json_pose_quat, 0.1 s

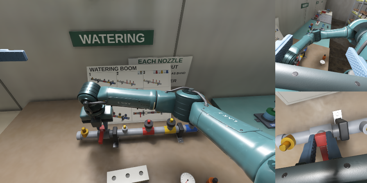R 492 23 95, 16 -3 -99, -20 -98 0, 21. L 360 141 450, -8 -99 -7, -100 8 0, 110. Base. Camera 111 -25 549, 77 -22 -60, -28 -96 0
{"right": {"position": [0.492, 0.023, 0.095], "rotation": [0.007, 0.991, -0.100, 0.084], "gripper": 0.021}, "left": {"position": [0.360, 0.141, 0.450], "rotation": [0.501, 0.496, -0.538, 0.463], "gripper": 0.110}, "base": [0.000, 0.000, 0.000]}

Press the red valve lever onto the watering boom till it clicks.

{"right": {"position": [0.492, 0.022, 0.078], "rotation": [0.009, 0.992, -0.099, 0.081], "gripper": 0.001}, "left": {"position": [0.362, 0.141, 0.449], "rotation": [0.501, 0.496, -0.537, 0.462]}}
